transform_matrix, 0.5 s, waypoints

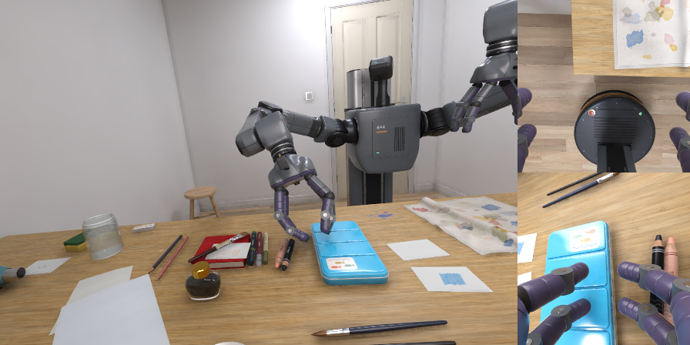R 767 -461 50, 56 23 -80, -7 -94 -32, 30, tips 22 -25 176, 22 24 176, -22 25 176, -22 -25 176. L 527 91 207, 0 0 -100, 0 -100 0, 151, tips 22 88 176, 22 -88 176, -22 -88 176, -22 88 176. Camera 1244 -528 298, -97 -7 -22, -5 99 -11
right matrix: 0.828 -0.066 0.557 0.767 -0.234 -0.944 0.235 -0.461 0.510 -0.324 -0.797 0.050; gripper: 0.030; thumb: 0.022 -0.025 0.176; index: 0.022 0.024 0.176; middle: -0.022 0.025 0.176; ring: -0.022 -0.025 0.176
left matrix: 1.000 0.000 0.000 0.527 0.000 -1.000 0.001 0.091 0.000 -0.001 -1.000 0.207; gripper: 0.151; thumb: 0.022 0.088 0.176; index: 0.022 -0.088 0.176; middle: -0.022 -0.088 0.176; ring: -0.022 0.088 0.176

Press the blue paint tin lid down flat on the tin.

right matrix: 0.917 -0.070 0.392 0.783 -0.077 -0.997 0.001 -0.472 0.391 -0.031 -0.920 0.054; middle: -0.022 0.024 0.176; ring: -0.022 -0.024 0.176
left matrix: 1.000 0.000 0.000 0.528 0.000 -1.000 0.000 0.092 0.000 0.000 -1.000 0.208
